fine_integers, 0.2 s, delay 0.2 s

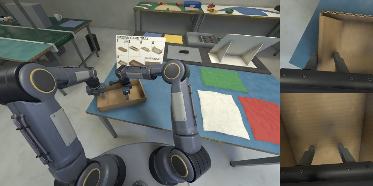R 521 33 15, 0 0 -100, 99 14 0, 60. L 497 212 44, 0 -1 -100, 14 -99 1, 40. Base. Camera 47 -9 625, 62 -8 -78, -13 -99 0
52120,3292,1487,20655,23661,24,6023,49660,21219,4371,31241,2159,-4,3980,0,0,0

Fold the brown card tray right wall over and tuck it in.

51976,3237,720,20650,23654,-11,6057,49598,21738,3239,32311,2287,-82,3915,0,-1,0
